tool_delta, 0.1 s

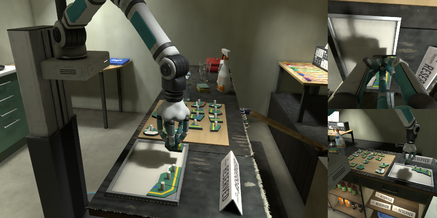R 32 416 738, 0 100 1, 47 1 -88, 7, tips 0 -11 147, 11 -4 147, 7 10 147, -7 10 147, -11 -3 147. Base. Camera 505, 0 38 93, 100 0 0

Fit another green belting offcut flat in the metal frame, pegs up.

R488517524499500500493t500510494i489503494m492488492r508489492l513504492
